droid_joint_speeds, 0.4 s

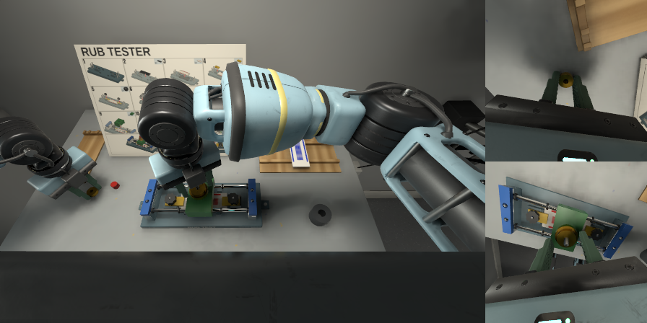R joints 104 -2 -85 96 80 -95 68, 373 101 119, 1 2 -100, 49 -87 -1, 47. L joints 118 74 -118 112 -98 68 -80, 411 411 18, 0 1 -100, 87 -49 0, 24. Torso joints 436. Base. Head 0 56. Camera 169 0 515, 56 0 -83, 0 -100 0

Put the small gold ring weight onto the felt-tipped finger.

[0.16, 0.29, 0.15, 0.02, 0.18, -0.10, -0.26, 0.58, 0.12, -0.20, 0.14, 0.37, 0.05, 0.24, 0.53, 0.84, 0.000, 0.000, 0.000, 0.000, 0.00, 0.00]
